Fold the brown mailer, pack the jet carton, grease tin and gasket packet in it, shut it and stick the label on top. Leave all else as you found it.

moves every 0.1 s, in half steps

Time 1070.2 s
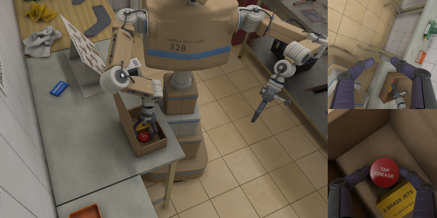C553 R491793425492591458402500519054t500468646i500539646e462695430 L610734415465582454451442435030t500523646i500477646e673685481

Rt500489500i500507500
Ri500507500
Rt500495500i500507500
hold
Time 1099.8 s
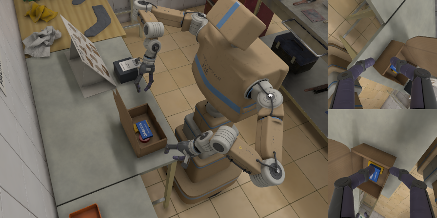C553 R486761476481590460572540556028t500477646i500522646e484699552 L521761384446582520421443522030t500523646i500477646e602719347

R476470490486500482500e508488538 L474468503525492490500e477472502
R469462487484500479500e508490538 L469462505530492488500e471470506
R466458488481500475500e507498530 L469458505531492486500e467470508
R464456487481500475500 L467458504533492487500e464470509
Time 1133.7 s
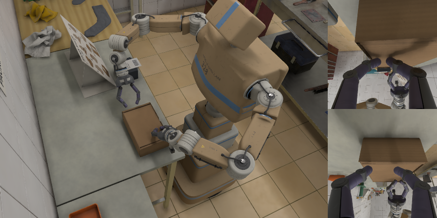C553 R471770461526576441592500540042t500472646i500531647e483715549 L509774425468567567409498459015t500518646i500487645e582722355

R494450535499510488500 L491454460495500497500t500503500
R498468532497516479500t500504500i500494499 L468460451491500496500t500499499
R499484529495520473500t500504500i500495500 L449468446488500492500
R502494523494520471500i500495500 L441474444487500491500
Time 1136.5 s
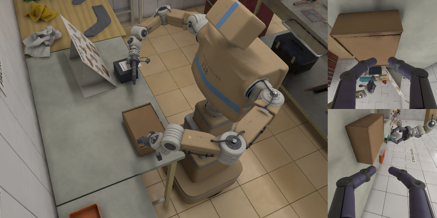C553 R475761492504519402503402481023t500480646i500520647e515735599 L495764407473577559409500459022t500519646i500481647e569706363

R508498515495520473500
R508498515494518475500e518486518
R507496512495514482500
R505496507499510488500
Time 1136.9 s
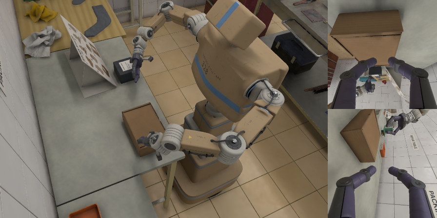C553 R475761495494516401483403485023t500480646i500520647e520731603 L495764407473577559409500459022t500519646i500481647e569706363

R504496502498504495500
hold
R504498500500500500500
hold
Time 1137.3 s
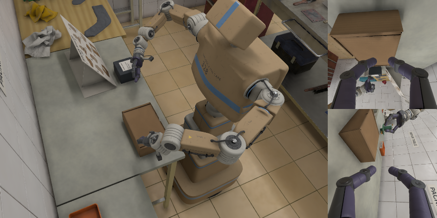C553 R475761495493515401480403486023t500480646i500520647e521731604 L495764407473577559409500459022t500519646i500481647e569706363

hold
hold
L504498497
L504498495
hold
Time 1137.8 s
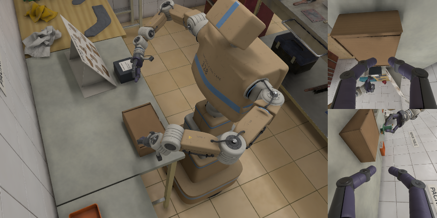C553 R476761495493516401480403486023t500480646i500520647e521731604 L495764407473577559409500459022t500519646i500481647e569706363

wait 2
L504496497
L504496495 B499499499
L504498491 B498498498
L505498489500498500500 B498497498
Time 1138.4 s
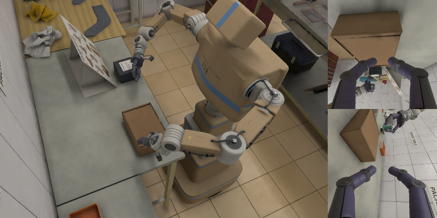C553 R476761496492516402480403486023t500480646i500520647e521731605 L495764407474577559409500459022t500519646i500481647e569706364

L504498487 B497495498
L504498482 B496494497
L507498481500498500500 B496493496
L507498477 B495492496
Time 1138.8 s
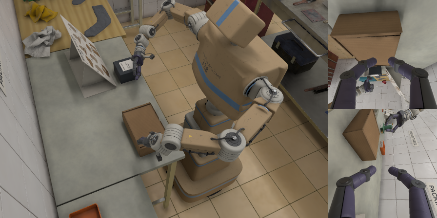C553 R476761500492516402480403486023t500480646i500520647e522731608 L495764407473577559409500459022t500519646i500481647e569706366

L507498472500498500500 B494491495
L507496470500498500500 B494491495
L506496468 B493490494
L506498463500498500500 B492489494
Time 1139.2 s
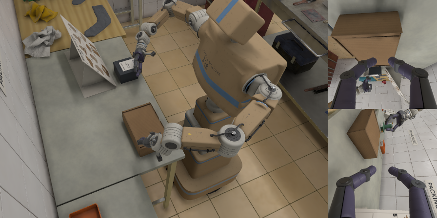C553 R477761507490516402480403487023t500480646i500520647e525731614 L495764406474577559409500459022t500519646i500481647e569704370

L508498464500496500500 B492488493
L508498462 B492488493
L506498461500498500500 B492487493
L507498459500496500500 B491487493
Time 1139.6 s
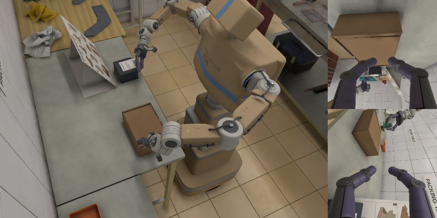C553 R478761515488516402479403487023t500480646i500520647e529731622 L495764406474576559409500459022t500519646i500481647e568703377

L507498457 B491486492
L511496459500498500500 B491486492
L509498458498496499500 B490486492
L508498460 B491487493
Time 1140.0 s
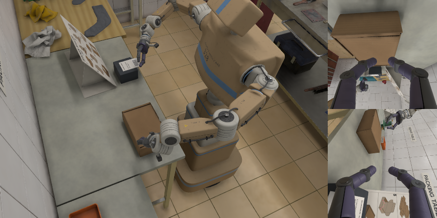C553 R480761524486516402479403488023t500480646i500520647e533731631 L495764406474576559409501459022t500519646i500481647e566701385

L508498458500498500500 B491486493
L506498457500496500500 B491486492
L508498462 B491487493
L508498462499498502500 B491487493
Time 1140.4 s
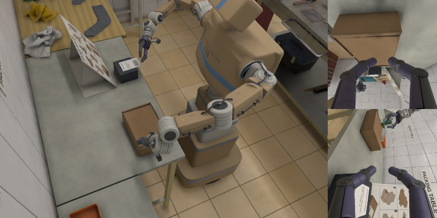C553 R482761535483516403479403488023t500480646i500520647e537731639 L495764406474577559409501459022t500519646i500481647e563700396

L508498462499496502500 B492488493
L508498462 B492488493
L509498465500498500500 B492489494
L508498471500498500500 B493490494
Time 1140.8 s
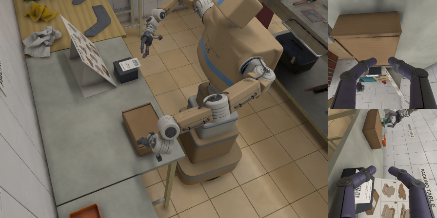C553 R484761543482516403478403488023t500480646i500520647e542731646 L495764406474577558409500459022t500519646i500481647e561701403

L507498473 B494491495
L505498474500498500500 B495491495
L506498477 B495492496
L506500481500498500500 B495494497
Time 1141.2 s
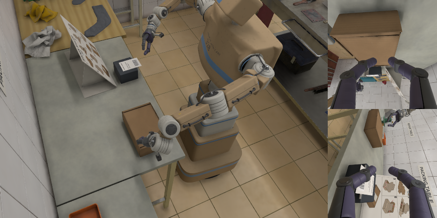C553 R486761549480516403478403489023t500480646i500520647e544731652 L494764407474577559409500459022t500519646i500481647e560703408

L508498484 B496495497
L507498485 B497496497
L505498491500498500500 B498496498
L504498495
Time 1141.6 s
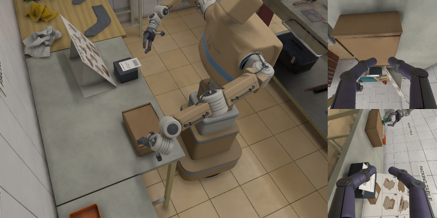C553 R487761553479516403478403489023t500480646i500520647e546731654 L495764407474577559409500459022t500519646i500481647e560704411

hold
hold
hold
hold
